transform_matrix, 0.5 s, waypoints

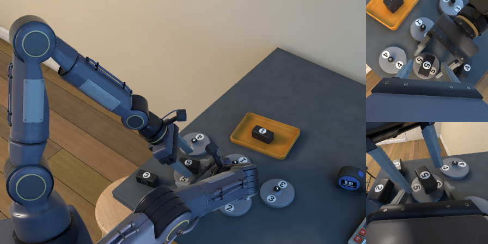R 463 258 887, -49 70 -52, 82 57 0, 89. L 454 266 931, 48 -12 -87, -24 -97 0, 74. Camera 357 -824 2162, 7 71 -70, 97 -20 -11
right matrix: -0.298 0.820 -0.489 0.463 0.429 0.573 0.698 0.258 0.853 -0.002 -0.522 0.887; gripper: 0.089
left matrix: 0.842 -0.237 0.485 0.454 -0.205 -0.972 -0.117 0.266 0.499 -0.001 -0.867 0.931; gripper: 0.074

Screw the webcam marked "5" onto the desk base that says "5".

right matrix: -0.300 0.819 -0.488 0.463 0.427 0.573 0.699 0.258 0.853 0.001 -0.522 0.887; gripper: 0.073
left matrix: 0.835 0.273 0.477 0.455 0.237 -0.962 0.135 0.265 0.496 0.000 -0.868 0.929
